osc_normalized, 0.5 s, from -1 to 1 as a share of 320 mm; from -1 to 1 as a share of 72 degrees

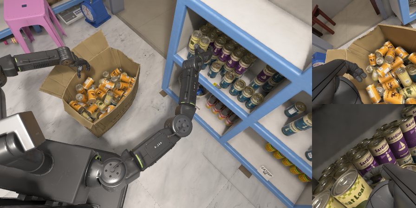R 782 -479 625, 92 23 -30, 20 -97 -12, 63, tips 13 2 105, 20 77 105, 5 77 105, -8 34 55, -18 33 50. L 593 154 440, -22 7 -97, -95 22 23, 62, tips 13 -2 104, 20 -76 105, 6 -76 106, -8 -33 55, -18 -33 50. Base. Camera 14 -321 1364, 46 3 -89, 19 -98 7

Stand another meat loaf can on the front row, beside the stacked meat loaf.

[-0.237, 0.142, 0.019, -0.006, -0.005, 0.053, -0.79, 0.001, -0.015, 0.000, 0.000, 0.016, 0.000, 0.000, 0.011, 0.000, 0.000, 0.000, 0.000, 0.000, 0.000, 0.000, 0.000, 0.000, 0.000, 0.000, 0.000, 0.000, -0.53, 0.000, 0.000, 0.000, 0.000, 0.000, 0.000, 0.000, 0.000, 0.000, 0.000, 0.000, 0.000, 0.000, 0.000, 0.000, 0.000, 0.000, 0.000]
